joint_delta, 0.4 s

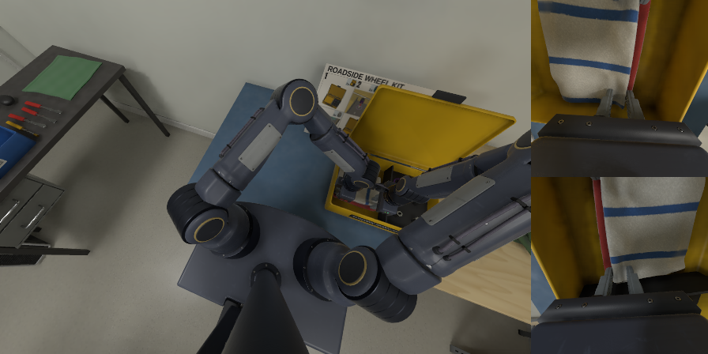R joints 8 42 -21 121 -23 7 -91, 370 -322 42, 9 0 -100, 100 0 9, 24. L joints -27 82 32 84 -71 55 6, 370 -182 43, 9 0 -100, -100 0 -9, 24. Torso joints 576. Base. Head 21 67. Camera 28 18 786, 37 14 -92, 35 -94 0

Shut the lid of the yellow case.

R478441493522496591502500 L509474537515561535470500 B500500500
